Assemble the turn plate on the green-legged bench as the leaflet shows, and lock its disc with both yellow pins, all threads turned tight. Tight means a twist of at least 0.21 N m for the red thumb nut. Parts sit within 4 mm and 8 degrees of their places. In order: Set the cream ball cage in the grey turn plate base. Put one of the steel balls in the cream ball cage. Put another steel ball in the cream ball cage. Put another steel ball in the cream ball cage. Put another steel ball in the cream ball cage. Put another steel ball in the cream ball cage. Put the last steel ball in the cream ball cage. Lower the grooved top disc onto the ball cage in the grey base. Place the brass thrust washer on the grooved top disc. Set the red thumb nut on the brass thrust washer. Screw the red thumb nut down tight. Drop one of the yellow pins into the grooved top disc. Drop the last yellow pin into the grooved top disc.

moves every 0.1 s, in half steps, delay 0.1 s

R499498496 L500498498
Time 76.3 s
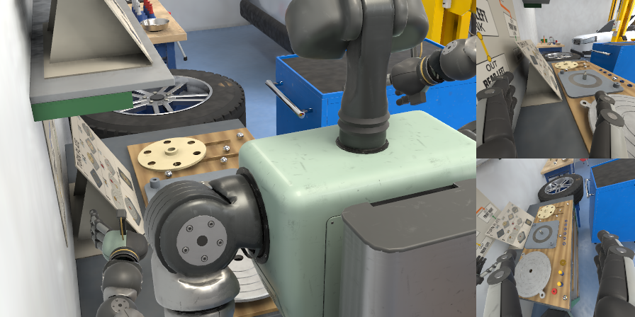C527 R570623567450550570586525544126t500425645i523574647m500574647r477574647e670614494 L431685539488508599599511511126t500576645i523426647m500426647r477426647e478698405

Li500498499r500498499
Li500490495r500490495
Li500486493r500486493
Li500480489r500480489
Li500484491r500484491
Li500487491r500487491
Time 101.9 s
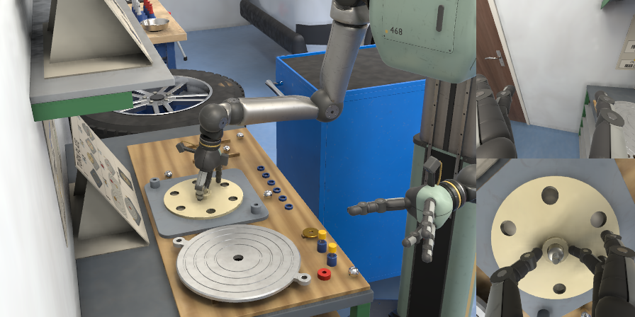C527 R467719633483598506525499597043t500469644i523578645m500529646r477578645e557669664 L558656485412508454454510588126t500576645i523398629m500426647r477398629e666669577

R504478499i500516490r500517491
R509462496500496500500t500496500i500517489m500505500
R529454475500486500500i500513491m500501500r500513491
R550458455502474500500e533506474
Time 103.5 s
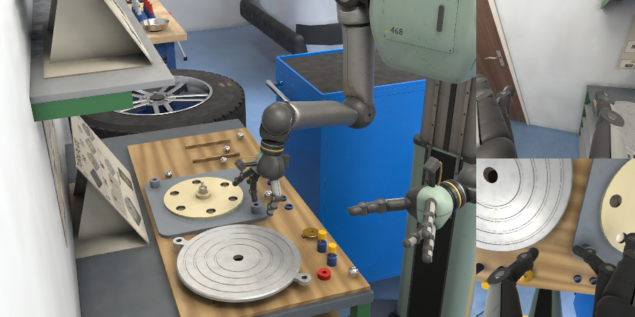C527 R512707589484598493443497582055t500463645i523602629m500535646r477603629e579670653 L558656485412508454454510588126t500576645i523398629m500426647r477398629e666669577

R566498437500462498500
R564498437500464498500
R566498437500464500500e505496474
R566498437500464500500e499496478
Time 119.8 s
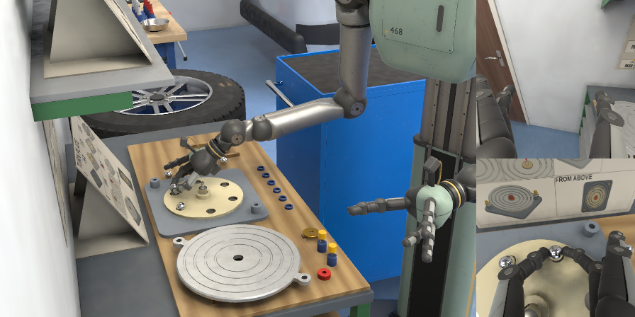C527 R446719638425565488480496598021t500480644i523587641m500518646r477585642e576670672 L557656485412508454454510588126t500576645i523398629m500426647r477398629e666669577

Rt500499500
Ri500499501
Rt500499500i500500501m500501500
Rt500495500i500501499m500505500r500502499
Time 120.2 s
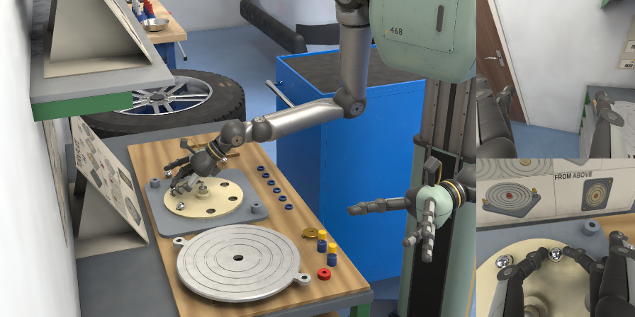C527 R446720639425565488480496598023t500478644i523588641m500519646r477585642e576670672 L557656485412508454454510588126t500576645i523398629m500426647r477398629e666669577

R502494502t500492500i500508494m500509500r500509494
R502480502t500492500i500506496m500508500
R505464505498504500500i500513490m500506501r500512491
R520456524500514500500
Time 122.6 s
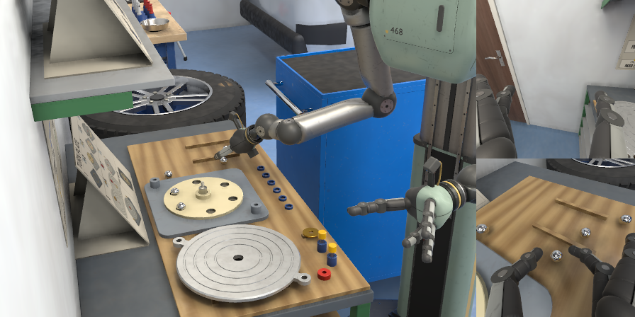C527 R481718691442561554566495575042t500470645i523603629m500529647r477603629e596668667 L558656485412508454454510588126t500576645i523398629m500426647r477398629e666669577

hold
R501516504t500501500m500498500
R501534506t500505500m500495500
R501534504t500508500m500491500
R500524502t500511500m500489500
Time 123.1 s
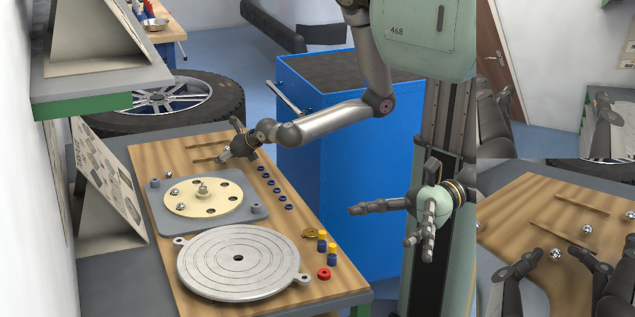C527 R481723692442561555566495575034t500473645i523603629m500525647r477603629e595668667 L557656485412508454454510588126t500576645i523398629m500426647r477398629e666669577

R500514500t500511500m500489500
Rt500503499i500499501m500494498r500499501
Rt500507498i500495504m500487495r500495504
Rt500512495i500494505m500479490r500494505
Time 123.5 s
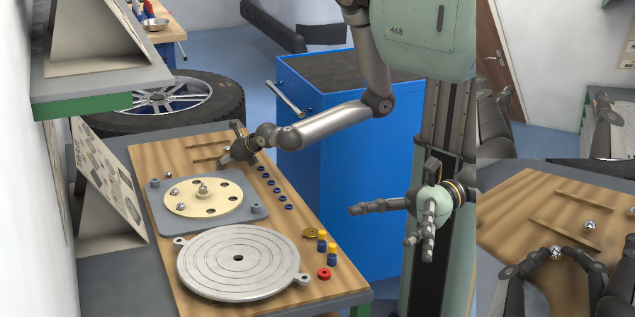C527 R481725691442561555566495575022t500479645i523602630m500518646r477602630e595668667 L558656485412508454454510588126t500576645i523398629m500426647r477398629e666669577

Rt500514495i500494505m500479491r500494505
R502496502t500515495i500494505r500494505
R502480502i500494505r500494505
R499464496500496500500i500493505r500493505
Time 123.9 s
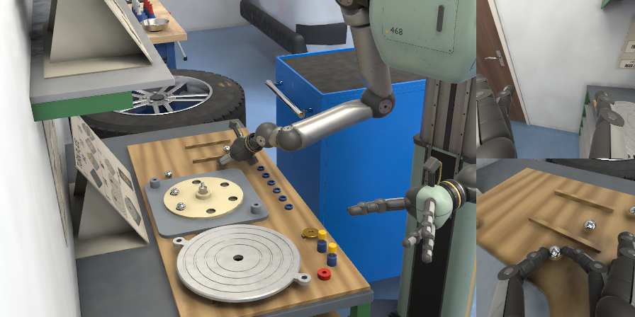C527 R481723692442561554566495575019t500480644i523595636m500517646r477595636e595668667 L557656485412508454454510588126t500576645i523398629m500426647r477398629e666669577

R491454479500486500500i500493504r500493505
R481452461500476500500i500493504r500496503
R475464452498470502500i500493504r500496503e511494530
R472476447498466502500i500493504r500498501e508492537
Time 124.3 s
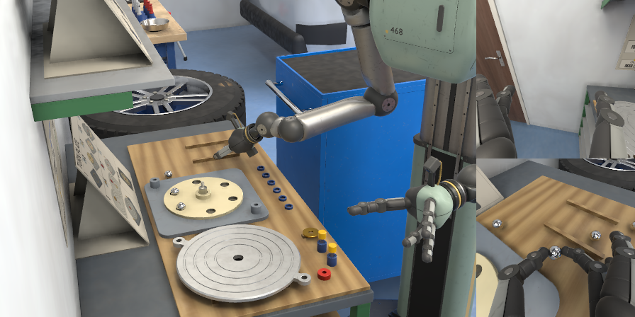C527 R477715684434561544553496585019t500480644i523587641m500517646r477589640e598667670 L558656485412508454454510588126t500576645i523398629m500426647r477398629e666669577

R472486445498466502500i500493504r500499500e506494538
R472490445497466503500
R472490445496464501500i500496502r500503498
R472490445498464500500
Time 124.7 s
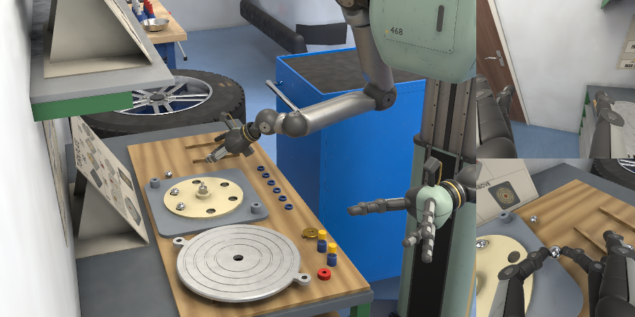C527 R471712673425560528533498594019t500480644i523580644m500517646r477584643e598666676 L557656485412508454454510588126t500576645i523398629m500426647r477398629e666669577

R472492445498464502500
R472494445497464503500
R475506448496468501500e475494538
R476518454498470500500
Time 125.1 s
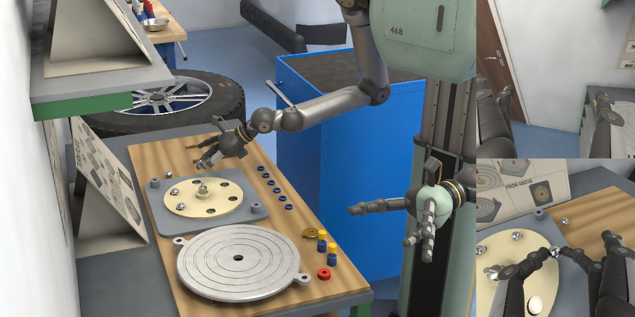C527 R464712659420560504505499600019t500480644i523579645m500517646r477585643e594665685 L557656485412508454454510588126t500576645i523398629m500426647r477398629e666669577

R484528471498480502500
R493532487498490502500
R501520496
hold
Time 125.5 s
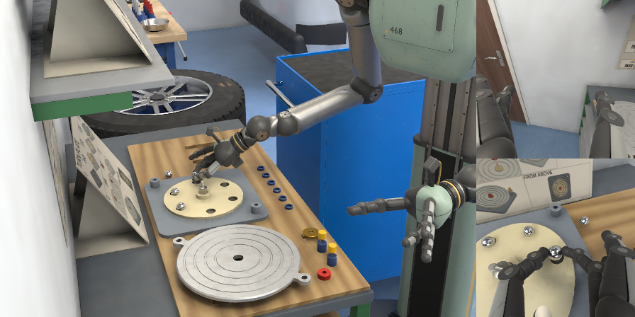C527 R462718654419559496495500600019t500480644i523579645m500517646r477585643e591665687 L557656485412508454454511588126t500576645i523398629m500426647r477398629e666669577

hold
hold
hold
R503504503t500507498m500490497r500502499
R503510505t500499500m500499500r500501500
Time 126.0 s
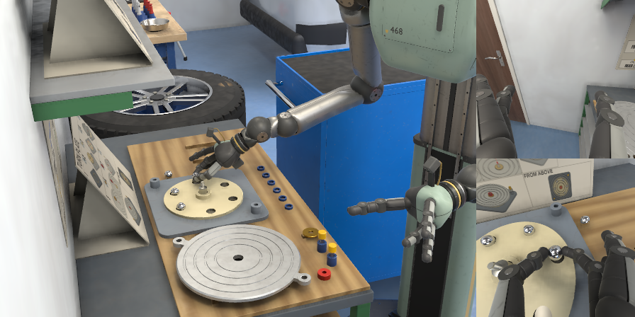C527 R462718654419559496495500600020t500480644i523579645m500517646r477585643e591665687 L557656485412508454454510588126t500576645i523398629m500426647r477398629e666669577

R503508505m500501500
Rt500499500
Rr500499500
Rt500499500i500502499m500501500r500500501
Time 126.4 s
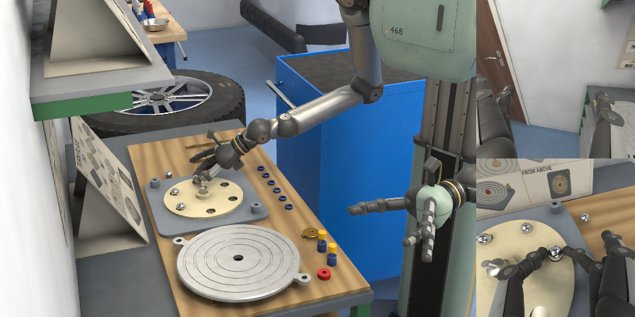C527 R462720655419559496495500600023t500478645i523579645m500518646r477585642e591665687 L557656485412508454454510588126t500576645i523398629m500426647r477398629e666669577

Rt500495500i500512493m500506500r500509494
R502496502t500491500i500514492m500510500r500512492
R503480503i500514492r500508494
R506462511500502500500i500513491m500506500r500510492
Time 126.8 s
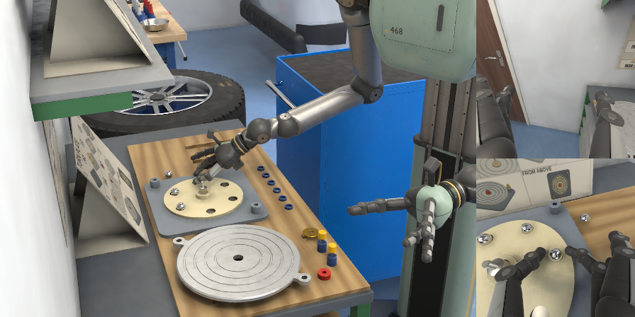C527 R462718655419559496495500600036t500472645i523591638m500526646r477594637e591665688 L557656485412508454454510588126t500576645i523398629m500426647r477398629e666669577

R516456537500508500500i500510492r500508493
R528460566500514500500i500506495r500507494e534484525
R536470584502518500500r500504496e541480528
R539480596502520500500
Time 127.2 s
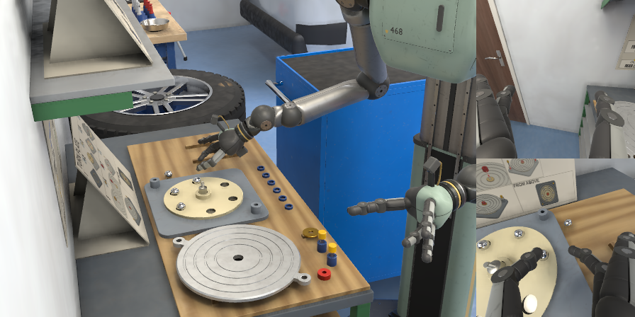C527 R467710668420559504504499600041t500469645i523599632m500528646r477601630e598662692 L558656485412508454454510588126t500576645i523398629m500426647r477398629e666669577

R537490596502520500500i500503497
R538494600502520500500
R537498596502520500500i500502498e537476519
R539500598502520500500i500503497e533476520
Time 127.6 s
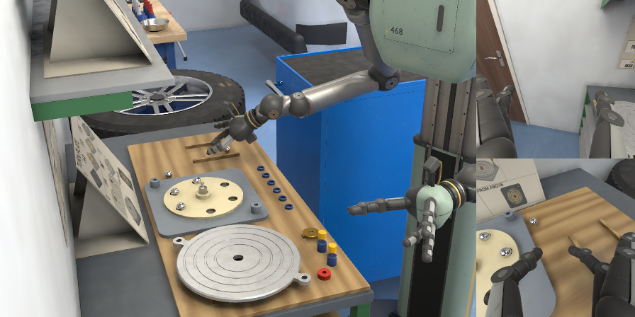C527 R475709689421560516519498598042t500469645i523600632m500528646r477602629e607657696 L558656485412508454454510588126t500576645i523398629m500426647r477398629e666669577

R539500598502520500500e532478516
R537500598502520500500e529480512
R537500598502522500500i500504496e525480511
R539502598502522500500i500503498e521480512
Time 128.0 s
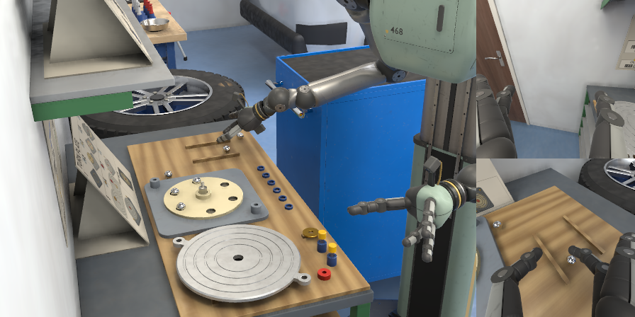C527 R483709711425560529534497594042t500469645i523600631m500528646r477602629e613652699 L558656485412508454454510588126t500576645i523398629m500426647r477398629e666669577

R537506594502520500500
R537510594502520500500i500503497
R534518591502518500500i500501499
R531526579502516500500e502496508
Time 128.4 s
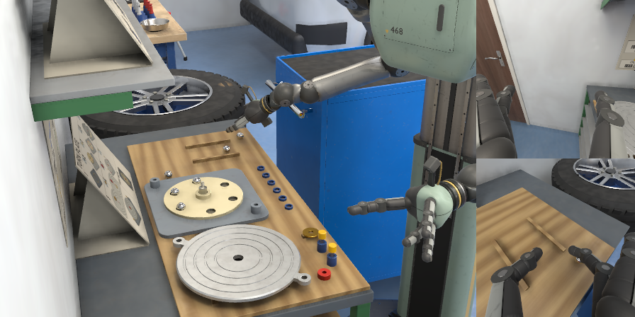C527 R491712731431560540547495588042t500469645i523603629m500528646r477602629e616649701 L558656485412508454454510588126t500576645i523398629m500426647r477398629e666669577

R522532555502512500500e495502503
R510532528e491506498
R502520510500502500500e493506495
Re498502498
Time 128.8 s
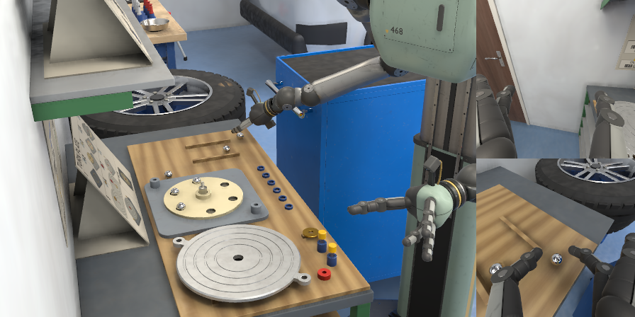C527 R494718740433560544552495585042t500469645i523602629m500528646r477602629e615650701 L558656485412508454454511588126t500576645i523398629m500426647r477398629e666669577

R502498498
hold
hold
hold
R503516497t500503500m500498500
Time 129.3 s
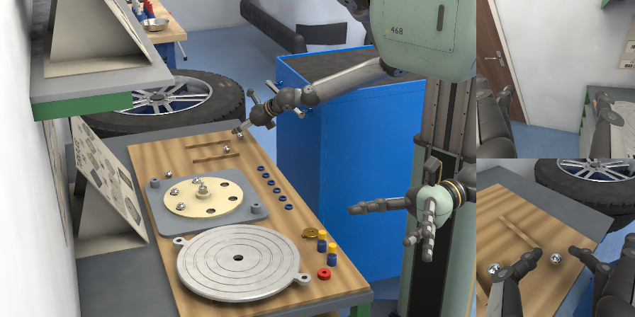C527 R494718739433560544552495585042t500469645i523602629m500528646r477602629e615650701 L558656485412508454454510588126t500576645i523398629m500426647r477398629e666669577

R505534497t500507500m500494500
R505536497t500510500m500491500
R502526500t500512500m500489500
R502516500t500503500m500499500
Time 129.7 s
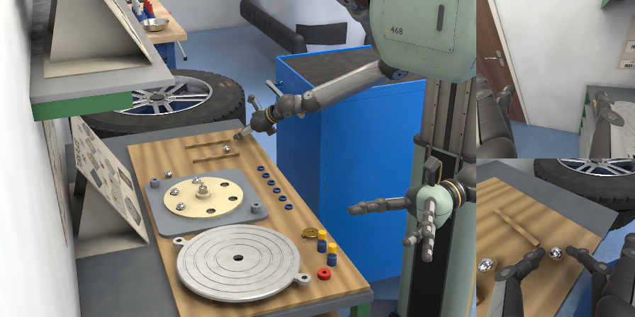C527 R495725739433560544552495585026t500477645i523602629m500521646r477602629e614652699 L558656485412508454454510588126t500576645i523398629m500426647r477398629e666669577

Rt500505499i500498502m500493499r500499501
Rt500509497i500494505m500486495r500497503
Rt500515494m500477491r500494505
Ri500494505m500480492r500494505
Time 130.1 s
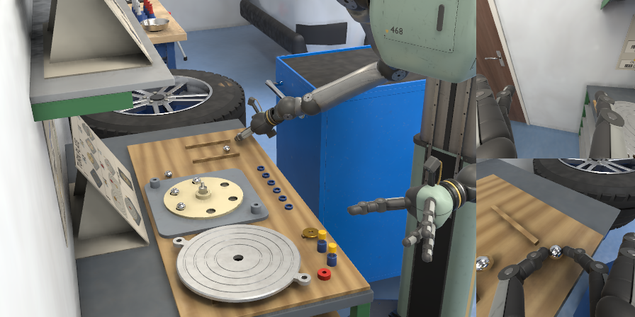C527 R495725739433560544552495585020t500480644i523598633m500518646r477600631e613652699 L558656485412508454454510588126t500576645i523398629m500426647r477398629e666669577

Rt500515495i500494505m500479492r500494505
Rt500514495i500494505r500494505
R500494500i500493505r500493505
R502478498m500479491r500493504
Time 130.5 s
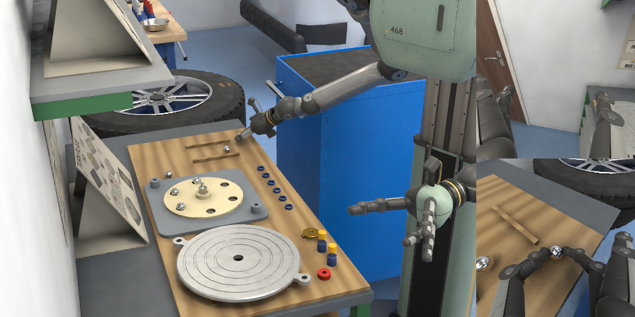C527 R495725739433560544552495585019t500481644i523592638m500518646r477593637e613652699 L558656485412508454454511588126t500576645i523398629m500426647r477398629e666669577

R500462490r500493504e514488507
R498454462500496500500i500497502r500493504e517490503
R493454430500492498500i500497502r500493504e518496490
R491462408499490496500r500493504e512504479
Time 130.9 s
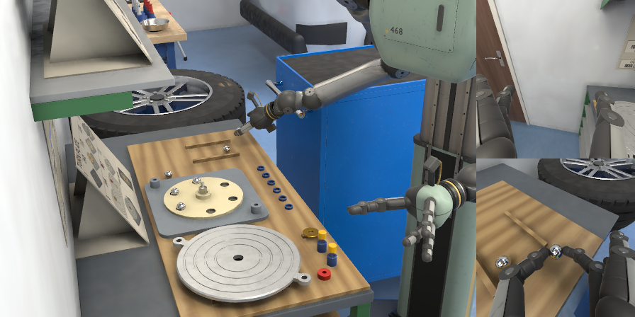C527 R494716731432560542549495587019t500481644i523588641m500518646r477585642e617650699 L558656485412507454454511588126t500576645i523398629m500426647r477398629e666669577

R488474398499488496500i500499500r500494503e505510474
R486482395498488498500e502514469
R486486397498488498500e496518464
R488490396497488497500i500497502r500498501e492520463
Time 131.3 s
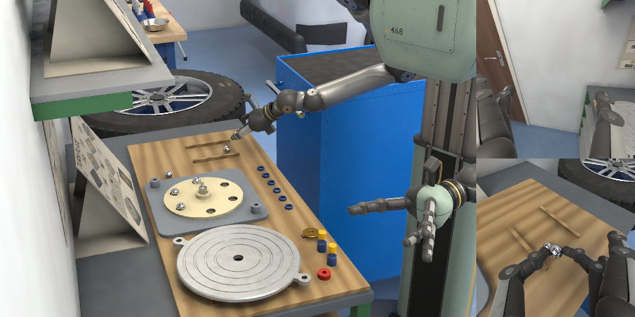C527 R491712708430562535541495591019t500481644i523586641m500518646r477579645e617653692 L558656485412508454454511588126t500576645i523398629m500426647r477398629e666669577

R488492394497488497500i500495503e489522459
R488492394500488498500e486524456
R488492396500488498500i500498501e484524454
R488494394497488497500e481524451
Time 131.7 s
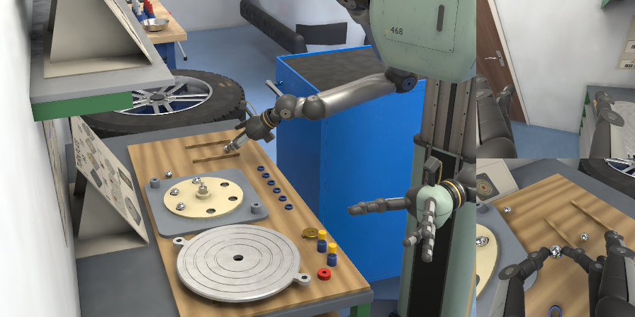C527 R488710685429564528533495594019t500481644i523582644m500518646r477578645e615658683 L558656485412508454454510588126t500576645i523398629m500426647r477398629e665669577

R486494395497488497500e471522467
R486498399497488497500e463520481
R488502398497488497500e465522469
R489512402497490497500e470520455
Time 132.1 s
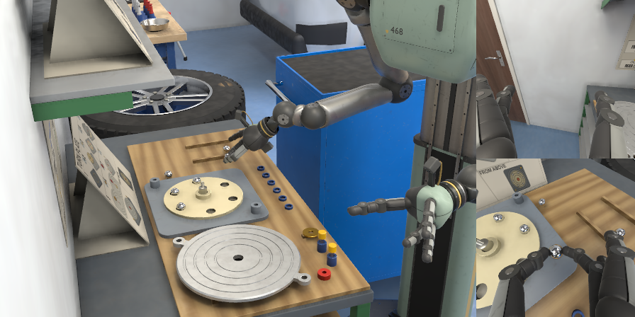C527 R485710662428567521524496597019t500481644i523582644m500518646r477578645e608663676 L558656485412508454454510588126t500576645i523398629m500426647r477398629e666669577

R489522412500490498500
R492530442
R498534474498496498500
R501522496
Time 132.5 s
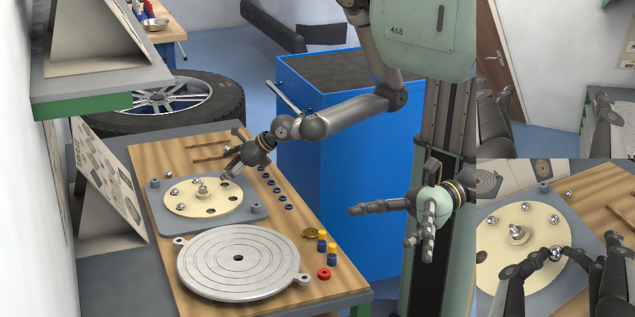C527 R483716648428568517520496598019t500481644i523582644m500518646r477578645e604665669 L557656485412508454454510588126t500576645i523398629m500426647r477398629e666669577

hold
hold
hold
hold
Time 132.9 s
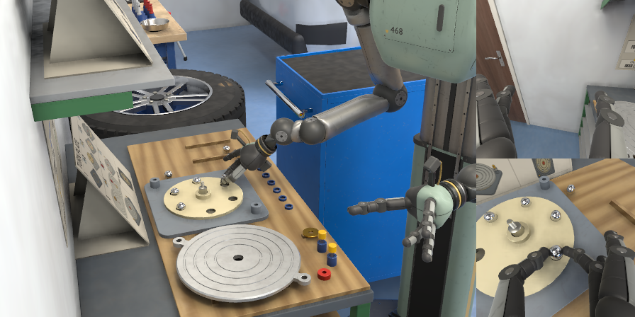C527 R483717649428568516519497598019t500481644i523582644m500518646r477578645e604665670 L558656485412508454454510588126t500576645i523398629m500426647r477398629e666669577

R500508502t500507498m500489496
R500514502t500501500m500499500
R502510502t500499500m500501500
R502502502
